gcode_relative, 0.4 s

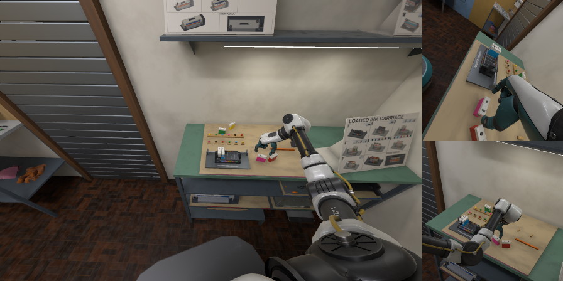R 477 -465 84, 0 0 -100, 57 82 0, 38, tips 15 10 124, 15 83 125, 6 43 74, -10 40 67, -21 39 59. Base. Camera 76 -31 665, 69 -22 -69, -31 -95 0

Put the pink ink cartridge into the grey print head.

G91 G1 X0.0 Y0.3 Z-25.7 A0.0 B-0.5 C-0.6 S38.4
